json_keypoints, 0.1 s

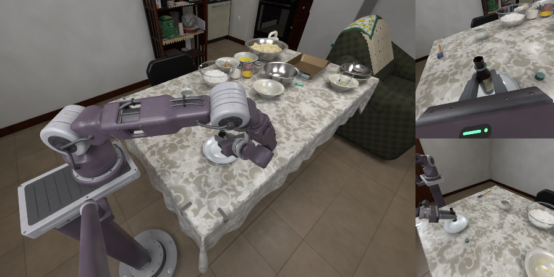R 532 -35 852, 21 86 -47, 97 -23 0, 32. Camera 161 -398 1387, 43 53 -73, 77 -63 0
{"arm": {"points": [507.5, -137.8, 908.9, 507.2, -29.0, 852.1, 557.3, -41.0, 852.2]}}

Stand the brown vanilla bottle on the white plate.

{"arm": {"points": [506.3, -140.5, 901.4, 508.5, -32.5, 844.2, 553.8, -43.4, 844.3]}}
